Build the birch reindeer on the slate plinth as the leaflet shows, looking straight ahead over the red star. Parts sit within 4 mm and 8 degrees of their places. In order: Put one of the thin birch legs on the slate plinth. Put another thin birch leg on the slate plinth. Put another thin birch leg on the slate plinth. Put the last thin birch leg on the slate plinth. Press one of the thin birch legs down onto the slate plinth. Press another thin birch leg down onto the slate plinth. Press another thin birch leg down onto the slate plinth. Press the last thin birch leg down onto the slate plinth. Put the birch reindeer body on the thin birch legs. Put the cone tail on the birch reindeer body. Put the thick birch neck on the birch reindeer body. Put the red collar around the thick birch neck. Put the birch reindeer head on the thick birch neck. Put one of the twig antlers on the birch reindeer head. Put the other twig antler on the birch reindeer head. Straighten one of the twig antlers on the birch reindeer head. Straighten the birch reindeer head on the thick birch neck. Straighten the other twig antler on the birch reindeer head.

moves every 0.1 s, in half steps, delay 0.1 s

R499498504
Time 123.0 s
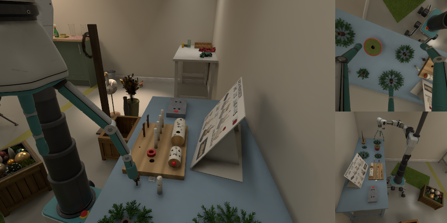C527 R462549298500600500531500595175t500404700i583548700m417548700e374490278

R499496504t500506500i495497500m505497500
R499492504t500512500i490494500m510494500
Rt500512500i490494500m510494500
R499492502t500511500i491495500m509495500
Rt500511500i490495500m510495500
Rt500511500i490495500m510495500
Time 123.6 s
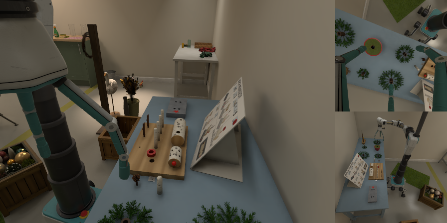C527 R462548298500600500531500595152t500418700i571541700m429541700e374490278

Rt500511500i491495500m509495500
Rt500511500i491494500m509494500
Rt500511500i491494500m509494500
Rt500511500i490494500m510494500
R496496505t500511500i490494500m510494500
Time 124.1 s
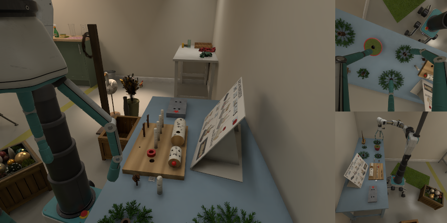C527 R462548298500600500531500595116t500436700i556532700m444532700e374490278

R496494507t500511500i490494500m510494500
Rt500511500i490494500m510494500
Rt500512500i490494500m510494500
Rt500512500i490494500m510494500
Rt500512500i489494500m511494500
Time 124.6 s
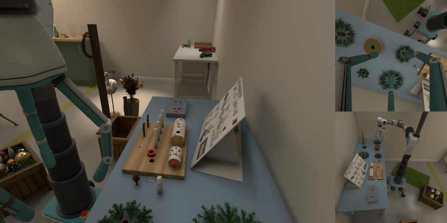C527 R462548298500600500531500595080t500455700i541523700m459523700e374490278

Rt500512500i489494500m511494500
Rt500513500i489494500m511494500
Rt500513500i489494500m511494500
Rt500506500i490494500m510494500
Rt500504500i495497500m505497500 B500503500
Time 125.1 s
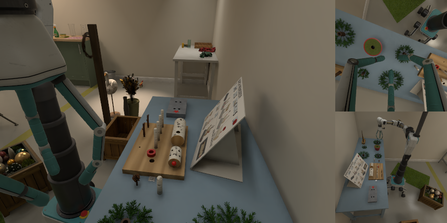C527 R462548298500600500531500595041t500475700i524514700m476514700e374490278

Rt500505499i496498499m504498499 B501511500
Rt500502500i499500500m501500500 B502523500
B502535500
B503546500
B503555500
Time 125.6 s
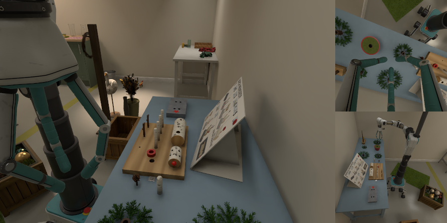C527 R464548304500600501531499595028t500480700i518511700m482511700e378490285

B504562500
B504566500
B505568499
B505569499
B505568500
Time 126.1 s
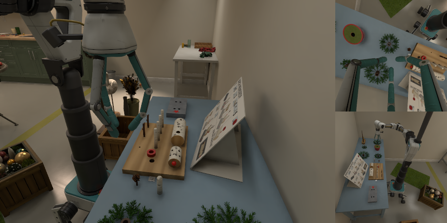C527 R477547336500600500531500595028t500480700i518511700m482511700e390490315

B504565500
B504561500
B503554500
B503545500
B502535500
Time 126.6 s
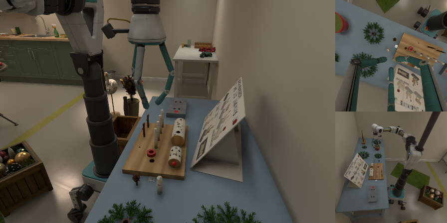C527 R489547366500600500532500595028t500480700i518511700m482511700e401490345

B502524500
B501512500
hold
hold
hold
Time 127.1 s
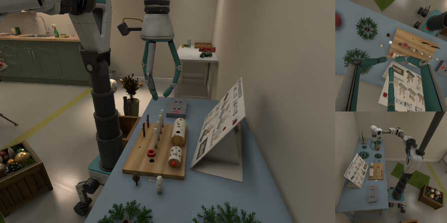C527 R493547376500600500532500595028t500480700i518511700m482511700e404490355

hold
hold
hold
hold
hold
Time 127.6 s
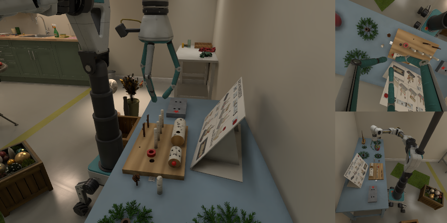C527 R493548375500600500532500595028t500480700i518511700m482511700e405490355

hold
hold
hold
R501500503
R505504504498500499500
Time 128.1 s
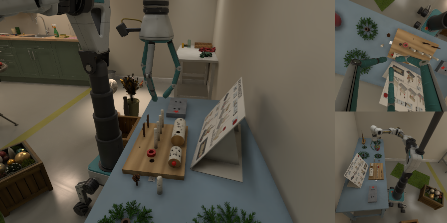C527 R493548375500600500532500595028t500480700i518511700m482511700e405490355

R512510502495500496500
R516518501494498494500
R523526499490498493500e502504501
R531534502488496490500e508500501
R537540501485496489500e510504501
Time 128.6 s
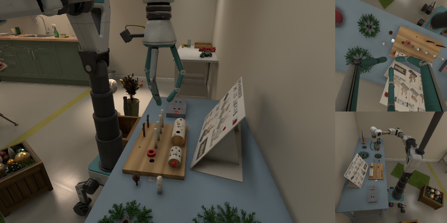C527 R496551374503600496531503595028t500480700i518511700m482511700e406491355

R545546504483494486500e512508502
R549550505482490484500e516508503
R554556509481486481500e516510503
R558558514479482479500e516510503
R562560524478478476500e518512504
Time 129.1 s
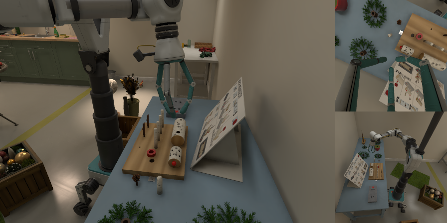C527 R507562374513598485526511596028t500480700i518511700m482511700e410492355

R562560537479474474500e522510505
R564556548480470471500e520510504
R577536562487470460500e511512504
R590500573499474445500e496510501
R599462586512476435500e478510497
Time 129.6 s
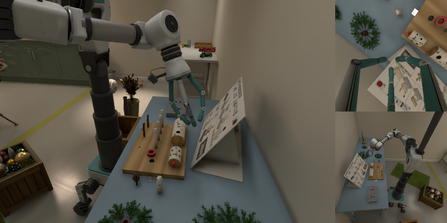C527 R523572381537590477511520597028t500480700i518511700m482511700e416495357

R588434591518476430500e466510495
R561428572512474435500e451512495
R527438540499476445500e439508493
R498452512485478455500e431504493
R479462502477478461500e428498494
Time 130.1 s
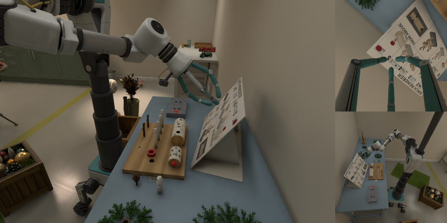C527 R540560396574566491501512599028t500480700i518511700m482511700e410497356

R467470506473476466500
R457476518470472467500
R447482534469470471500
R437490545468466475500
R427498557469462480500e432482501
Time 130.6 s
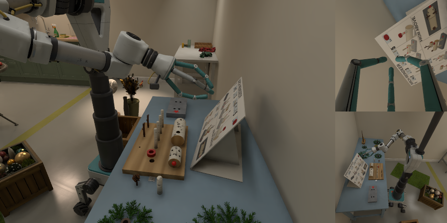C527 R533553399589546495488533594028t500480700i518511700m482511700e397497355

R424504581472456483500
R440504641488442484500
R467498710511426493500e525512500
R482496754526414504500e576520499
R477498762527410519500e602522501
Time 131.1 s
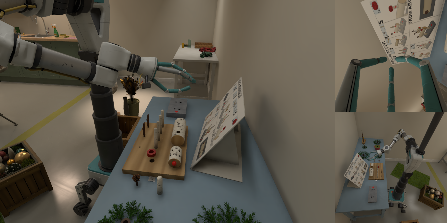C527 R521553426590536526459544580028t500480700i518511700m482511700e389497356

R457510740520412529500e613518507
R433520710509418537500e612512511
R420536672495426541500e610510516
R416552633482434545500e605508519
R418562593471442545500e602504524
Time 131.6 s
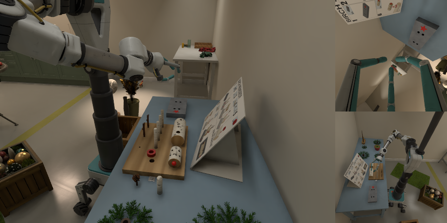C527 R508559473551546572414522546028t500480700i518511700m482511700e413499357

R425568558461452542500e598496527
R435570526454460540500e594486528
R448568498449470536500e589482530
R462562475444478530500e584478533
R475554460442484525500e578472531
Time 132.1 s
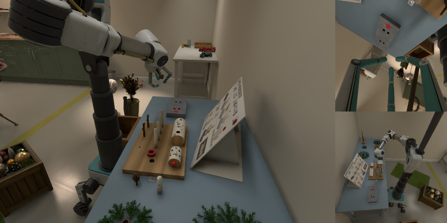C527 R491575481512575565401503514028t500480700i518511700m482511700e434498363

R489546448441490519500e573472534
R502536442443496513500e565474533
R509526440446500510500
R515516440450502505500
R518508445455504502500e545474529
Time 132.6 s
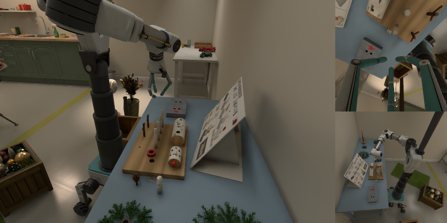C527 R489585468499595531401495510028t500480700i518511700m482511700e449493370

R520502450460504500500e536478524
R520498458465506499500e531482520
R518496464472506497500e524486518
R515496473478504497500e515492511
R510494480484504499500
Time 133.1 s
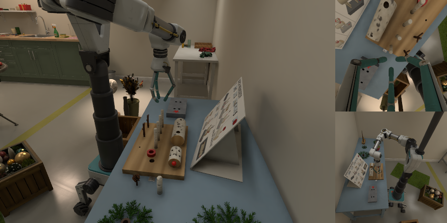C527 R493587456499600506401498514028t500480700i518511700m482511700e458488375

R506494489490502499500
hold
hold
hold
R501520504
R500542506498498499500
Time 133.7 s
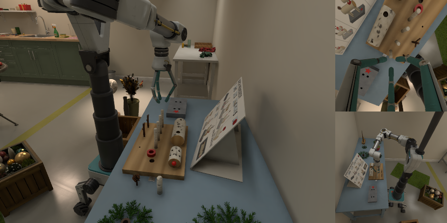C527 R495586453500600500401500515028t500480700i518511700m482511700e460487376

R500564506
R501572504
R499572504
R497564503
R499542502
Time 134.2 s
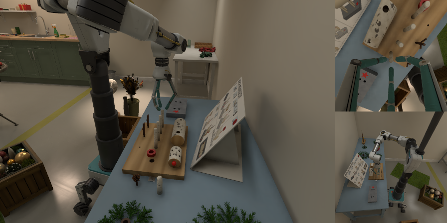C527 R495598454500600499401500514028t500480700i518511700m482511700e461494379

R499522504
R499506502
hold
hold
Rt500504500i497498500m503498500
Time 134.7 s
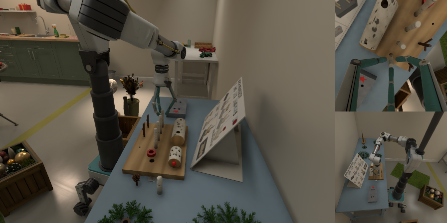C527 R495604454500600499401500514028t500480700i518511700m482511700e461497379

Rt500506500i495497500m505497500
Rt500506500i495497500m505497500
Rt500506500i495497500m505497500
Rt500506500i495497500m505497500
Rt500506500i495497500m505497500
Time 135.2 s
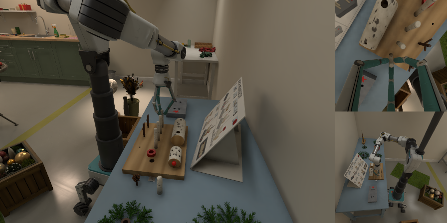C527 R495604454500600500401500514013t500488700i512507700m488507700e461497379

Rt500502499i498498499m502499499
Rt500505498i493495497m507496497
Rt500509496i488493494m512492494
Rt500512495i485492493m515491493
R499496504i486492494m514492494
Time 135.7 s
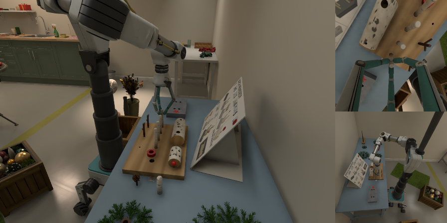C527 R495604454500600500401500514009t500490699i510506699m490506699e461497379

R499482504t500511496e499484496
R499466504
R501456509m514491494
R505458518
R511462545
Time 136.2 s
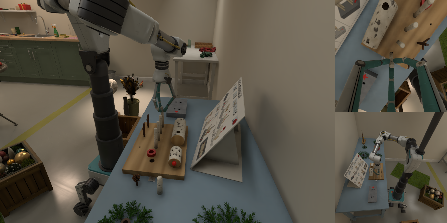C527 R495599454500600500401500514009t500491699i510506699m490506699e462494379

R521466574
R530470604
R533476622
R536480631e577508600
R537482634e572504603
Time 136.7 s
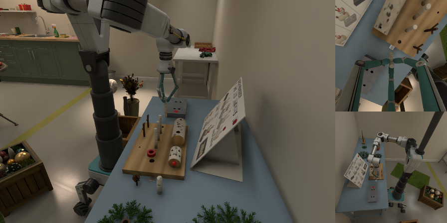C527 R500593471500600499401500514009t500491699i510506699m490506699e472493390

R537482634e566506609
R537482634503502499500e558504609
R535486633e551508615
R535488633e545510617
R537492634
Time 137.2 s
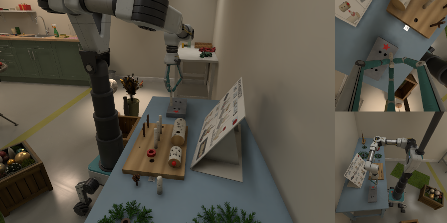C527 R508590498500600500401500515009t500491699i510506699m490506699e486494413

R536498631
R531510619
R526518603
R519528571
R509534543
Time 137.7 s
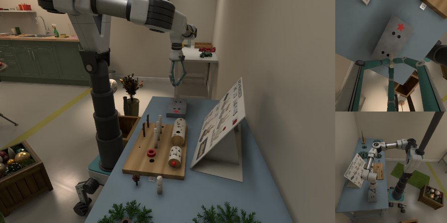C527 R515591523500600500401500515009t500491699i510506699m490506699e492498438

R503526518
R500514506
hold
hold
hold
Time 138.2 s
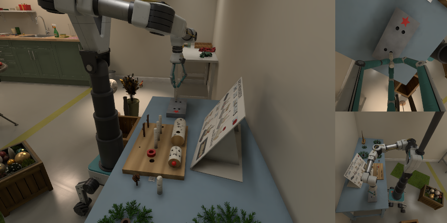C527 R516595527500600500401500515009t500491699i510506699m490506699e492501443

R503502499501500503500
R505504497503500505500
R505506497
R503506499501500504500
R500506500
R499506502
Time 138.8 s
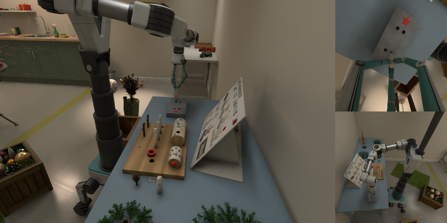C527 R517597526498600501401498515009t500491699i510506699m490506699e492502443

R497506501
R497508501
R497512501
R499516502
hold
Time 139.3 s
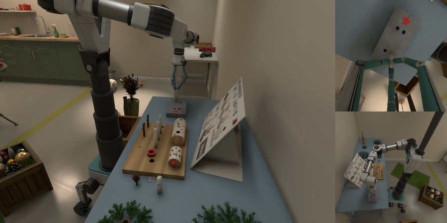C527 R517598526497600501401497515009t500491699i510506699m490506699e492503443

hold
hold
R499498502
hold
hold
hold
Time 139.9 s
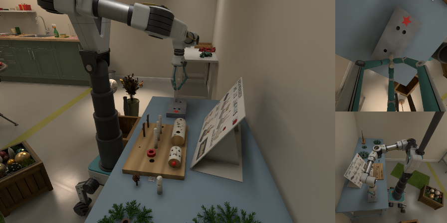C527 R517599526497600501401497515009t500491699i510506699m490506699e492504443

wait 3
Rt500510497i486491494m515492494
Rt500509497m514493494
Rt500504499i494496498m507496498
R497504501t500500499i500501500m499500500
R497506503t500499500i501501500
Rt500499500i501501500m498501500
Rt500498500i502501500
Rt500497500i503501500m497502500
R499498502t500492500i506503500m495503500
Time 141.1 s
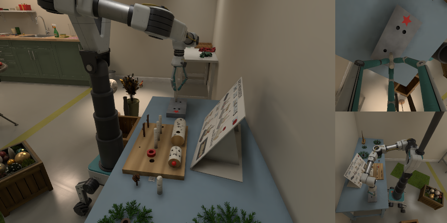C527 R517600526497600501401497515014t500488699i512508700m488507699e492504444

Ri505502500m495503500
hold
hold
hold
hold
R497486501
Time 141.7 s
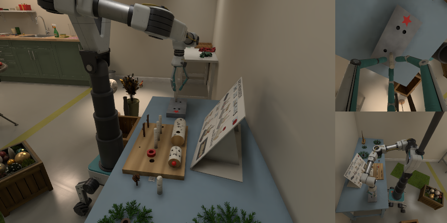C527 R517600526497600501401497515027t500480699i517510700m483510700e492504444

R499470502
R499456497
R496454492
R490460472
R484468445
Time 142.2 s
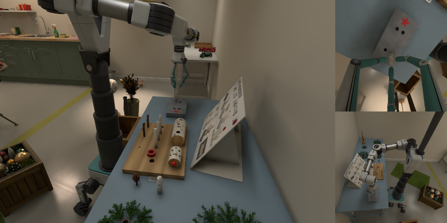C527 R517594525497600501401497515027t500480699i518510700m483510700e492501442

R475474414498500499500
R468478391
R462482377
R460488370
R460490370498500499500
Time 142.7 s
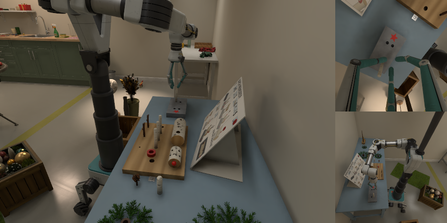C527 R511589506498600501401498515027t500480699i518510700m483510700e490497425

R460492370
R459492371498500499500
R460492370
R460492370
R460492370498500499500e418474390
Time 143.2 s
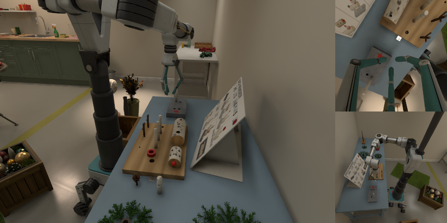C527 R504587478499600501401499515027t500480699i518510700m483510700e479493399

R459496371
R461500372
R462506377
R464514383498500499500
R470524409
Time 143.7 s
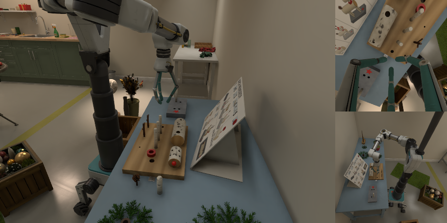C527 R496588451500600500401500515027t500480699i518510700m483510700e460489377

R478532436
R487528469
R495518488
hold
hold
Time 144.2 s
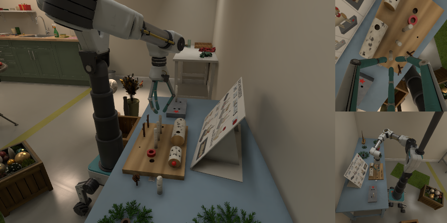C527 R492593440500600500401500515027t500480699i518510700m483510700e449491369

hold
R501518503
R501540503e505516506
R501558503e506526508
R499558502e506524508
R499540504
